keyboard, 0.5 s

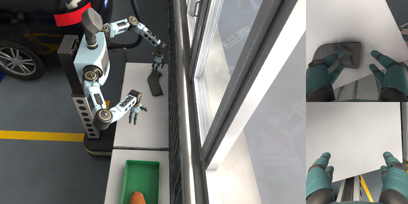R -95 1338 924, 0 100 0, -38 0 -93, 112, tips 18 -66 131, 19 66 131, -19 66 131, -19 -66 131. L 69 1410 1492, -9 99 -10, 62 14 77, 60, tips 18 38 131, 19 -38 131, -19 -38 131, -19 38 131. Base. Camera 1462, 1 79 62, 100 -2 0

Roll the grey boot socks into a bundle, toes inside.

L> d7 f23 s5 x12 thumb 0 -7 0 index 0 8 0 middle 0 7 0 ring 0 -7 0
